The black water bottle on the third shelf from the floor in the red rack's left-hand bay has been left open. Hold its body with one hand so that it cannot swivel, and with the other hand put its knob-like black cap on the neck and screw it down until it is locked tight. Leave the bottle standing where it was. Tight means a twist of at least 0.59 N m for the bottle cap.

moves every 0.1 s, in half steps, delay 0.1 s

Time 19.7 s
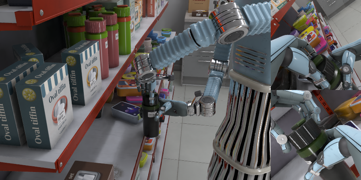C525 R513643501434521428426499568065t517549629i524630627m506632628r488635622l472635607e601618572 L513625505501600496494496400064t523450629i523368627m505371628r489376623l472373606e566541453

Lt490484498i501522499
hold
hold
L506498500t495489499i501515500m502507499
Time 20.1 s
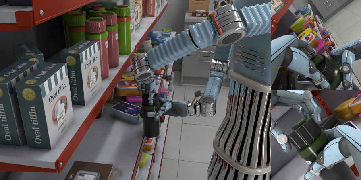C525 R513644501433521429427500568065t517549629i524629627m506631628r488635622l472635607e601619571 L513625505501600496491496401064t522450629i523368627m505371628r489376623l472373606e566542455

Rr501494501l501497501 Lt499497500i500503500m500502500
L506496500t500501500i500499500m500499500r500498500l500498500
Lt499503501i500497500m500496500r500496500l500496500
R501500501500490503500 L504496501t497507500i501494500m501491500r500490500l500491500
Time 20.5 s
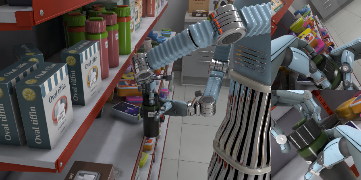C525 R513643501434521428426499567064t517550629i524629627m506631628r488635622l472635607e601618572 L513625505501600496490496401068t525452629i522365627m503369628r489375623l472372606e566542455

L504496501t495516500i502486500m502482499r500477500l499473496
L501496501t495516498m502484499l500480500
L501492501t495511497i501493500m502491499r500488499l500486498
R500498500500500500500 L500478500m501499500r500497499l501501502
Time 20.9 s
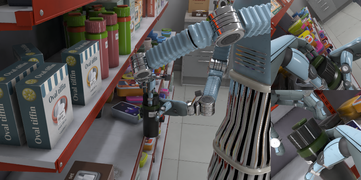C525 R513643501436520426424499565064t516550629i524629627m506631628r489635622l472635607e600618574 L513624505502600496486496401099t519467629i524352628m506352627r488353623l472347604e566543456

R499498501 L496460499i501501500
R490498505 L490442499m500501500
R478500509 L484434499t499501498
R448502517503500500500e463496507 L483444501t499502498
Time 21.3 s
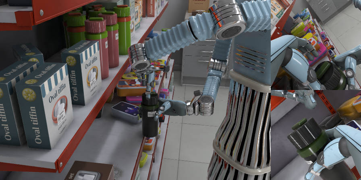C525 R512643502436520426424499565064t516550629i524629627m506631628r489635623l472635607e600618574 L512615505502600496486496401099t517468627i525352628m506352627r488352622l472349606e566538455

R420504527504498501500e447494510 L486462500
R406502533504498501500e442490512 L489476500
R408500534504498501500e442488512 L494482500
R413498531504498501500e445486509 L497488500
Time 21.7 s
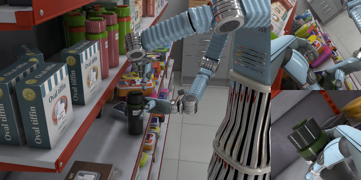C525 R494644508437521425423496564064t516550629i524629627m506631628r489635623l472635607e590617576 L509607505502600496486496401101t516469626i525353628m506352627r488352622l472349606e565534457

R420498529504498501500e451486506 L500494500
R430498525e456486503
R438500522503498500500
R447500519
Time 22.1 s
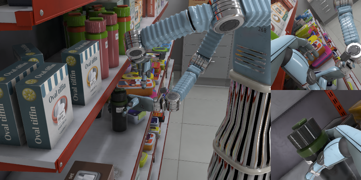C525 R477644514438522425422494562064t516550629i524629627m506631628r489635623l472635607e579613578 L508606506502600496486496401101t516469626i525353628m506352627r488352622l472349606e565533457

R457500517503500500500
R466502512503500500500
R478506509503500500500
R489504506
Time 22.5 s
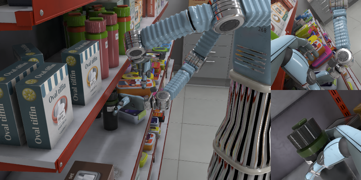C525 R468645517439523424421493561064t516550629i524629627m506631628r489635623l472635607e572611578 L508606505502600496486496401101t516469626i525353628m506352627r488352622l472349606e565533457

hold
hold
R500502500
hold
Rt499514499i500486500m500492499r500496501l501498501
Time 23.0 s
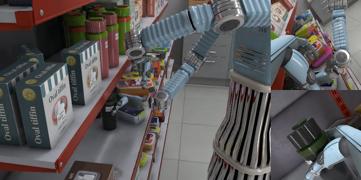C525 R467645517439524425422493562064t516550629i524629628m506631628r489635623l472635607e571611577 L508606505502600496486496401101t516469626i525353628m506352627r488352622l472349606e565533457

Rt500505500i500495501m500497500r500499500l500499500
R503502503t500499500i500501500m500501500r500501500l500501500
Rt500497500i500503500m500503500r500503500l500502500
R503500503t499496500i500504500m500505500r500505500l500505500
R503500503t499486500i500515500m500516499r500512499l500515499
R504498504t499473496i500527498m500524498r500515500l500517497
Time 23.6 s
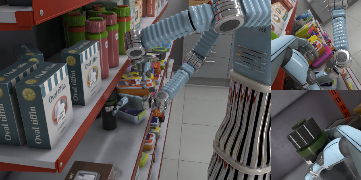C525 R467645518439524425421493562072t517546628i525633628m506635628r488638623l472638607e571611578 L508606505502600496486496401101t516469626i525353628m506352627r488352622l472349606e565533457

R504498504t500478497i500521499m500518499l500513496
R506496505t500488497i500509499m500507499r500508500l501501500
R509494511t500498500r500504500l500501499
R513494518i500498500m500499500l500501499
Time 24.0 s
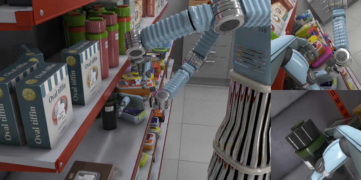C525 R468645519439524425422493562108t516522626i525657627m506656627r488653623l472655604e572611579 L508606506502600496486496401101t516469626i525353628m506352627r488352622l472349606e565533457

R518492528
R524488533i500499500
R528488540
R533488547e524488553
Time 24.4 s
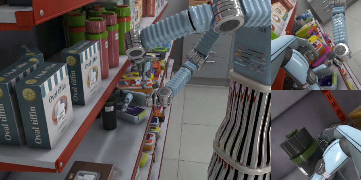C525 R472643524439524425422493562108t516523626i525655627m506655627r488656623l472656603e576611585 L508606505502600496486496401101t516469626i525353628m506352627r488352622l472349606e565533457

R531490549
R528492546
R524498542
R520502538
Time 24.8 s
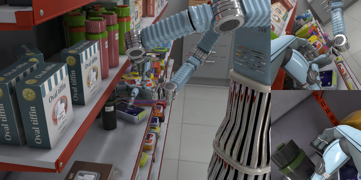C525 R479641535439524425421493562108t516523626i525655627m506655627r488656623l472656603e582608596 L508606506502600496486496401101t516469626i525353628m506352627r488352622l472349606e565533457

R511502521
R504500507
hold
hold
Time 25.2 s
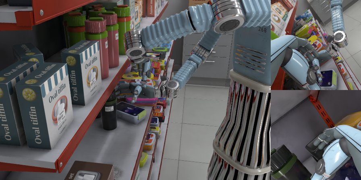C525 R482642540439524425421493561108t516523626i525655627m506655627r488656623l472656603e585607600 L508606506502600496486496401101t516469626i525353628m506352627r488352622l472349606e565533457

hold
hold
hold
hold
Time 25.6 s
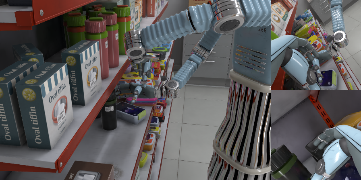C525 R482642540439524425421493562108t516523626i525655627m506655627r488656623l472656603e585607600 L508606505502600496486496401101t516469626i525353628m506352627r488352622l472349606e565533457

hold
hold
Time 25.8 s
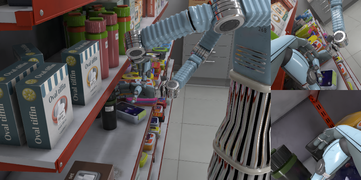C525 R482642540439524425421493562108t516523626i525655627m506655627r488656623l472656603e585607600 L508606505502600496486496401101t516469626i525353628m506352627r488352622l472349606e565533457

hold
hold
R500500500
done
